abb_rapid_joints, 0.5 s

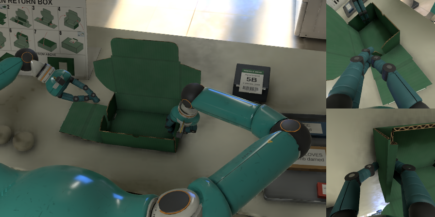R joints 98 64 -78 107 81 -61 -25, 536 -117 36, 18 26 -95, -5 97 25, 4, tips 0 -11 145, 12 9 146, -12 11 145. L joints 67 70 -36 91 122 -71 -11, 527 183 112, -5 -77 -64, -83 39 -41, 0, tips 0 -25 139, 12 -24 157, -12 -21 155. Torso joints 380. Base. Camera -245 -333 1061, 63 21 -75, 25 -97 -6
T_ROB_R: MoveAbsJ [98.1,64.2,-77.6,107.0,80.6,-60.6,-24.7], vmax, fine, tool0;
T_ROB_R: g_MoveTo 4.3;
T_ROB_R: Set_thumb [0.0,-11.2,145.2];
T_ROB_R: Set_index [11.5,9.4,146.3];
T_ROB_R: Set_middle [-11.5,11.1,144.7];
T_ROB_L: MoveAbsJ [67.1,70.1,-35.7,90.9,122.3,-71.4,-10.9], vmax, fine, tool0;
T_ROB_L: g_MoveTo 0.0;
T_ROB_L: Set_thumb [0.0,-24.8,139.0];
T_ROB_L: Set_index [11.5,-23.8,156.6];
T_ROB_L: Set_middle [-11.5,-21.3,155.2];
Set_torso [379.6];
Set_base [0.0,0.0,0.0];

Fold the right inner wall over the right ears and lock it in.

T_ROB_R: MoveAbsJ [97.9,64.2,-77.6,106.9,80.6,-60.3,-24.8], vmax, fine, tool0;
T_ROB_R: g_MoveTo 0.0;
T_ROB_R: Set_thumb [0.0,7.4,136.2];
T_ROB_R: Set_index [11.5,-4.0,140.1];
T_ROB_R: Set_middle [-11.5,-3.6,137.6];
T_ROB_L: MoveAbsJ [55.1,70.9,-33.9,87.1,138.3,-63.4,4.4], vmax, fine, tool0;
T_ROB_L: Set_thumb [0.0,-32.6,131.5];
T_ROB_L: Set_index [11.5,-17.6,154.9];
T_ROB_L: Set_middle [-11.5,-17.6,156.3];
